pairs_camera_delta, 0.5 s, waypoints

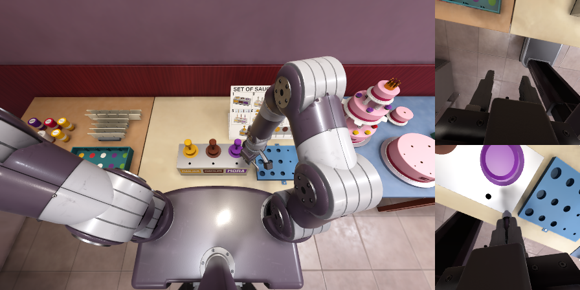R 140 66 760, 2 47 88, 79 -55 27, 8. L -415 145 558, 1 47 88, 100 -1 0, 45. Base. Head 0 62. Camera 881, 0 -47 -88

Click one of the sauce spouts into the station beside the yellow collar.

R: position x=-192 y=-5 z=+1 rotation rx=+0.5 ry=+12.2 rz=+23.7 grip=-8 | L: position x=-1 y=+0 z=+0 grip=+1 | base forward=+0 left=+0 turn_left=+0.0
